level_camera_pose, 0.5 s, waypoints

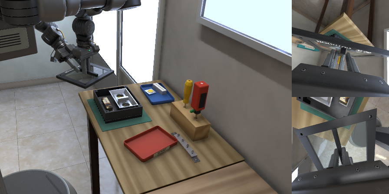R -248 540 1138, 0 100 0, -51 0 -86, 11. L -277 536 1154, 71 57 -42, 50 1 86, 36. Base. Camera 658, 3 50 86, 100 -6 0
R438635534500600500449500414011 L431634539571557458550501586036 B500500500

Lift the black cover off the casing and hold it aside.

R438635534500600500449500414000 L431634538571557458550501586000
